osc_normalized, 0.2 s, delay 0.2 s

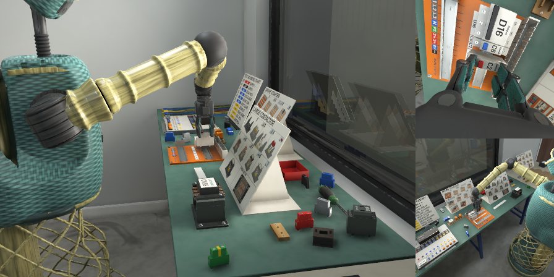R 670 285 103, 0 0 -100, 99 -17 0, 44. Base. Camera 147 -1382 565, 29 92 -27, 95 -31 -3

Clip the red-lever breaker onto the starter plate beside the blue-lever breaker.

[0.000, 0.023, -0.035, 0.000, 0.000, 0.000, 0.41, 0.000, 0.000, 0.000]
